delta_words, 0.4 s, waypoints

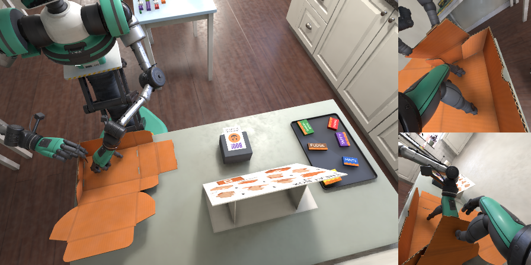R -494 778 377, 54 83 -13, 81 -55 -18, 52, tips 15 14 124, 24 80 126, 6 80 126, -10 40 66, -21 39 59. L -430 909 399, 3 100 -1, 83 -2 56, 94, tips 15 7 124, 23 -101 125, 7 -102 125, -10 -40 66, -21 -39 59. Base. Camera 927, -3 86 52, 100 4 0

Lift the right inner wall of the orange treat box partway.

R left 60 near 20 tipaway 0 open 1t501499500i500501500m500500500r500500499l500500499 L right 5 down 18 away 5 tipaway 3 tipright 2 close 14t500501500i500499500m501513503r500500499l500500500 B500500500
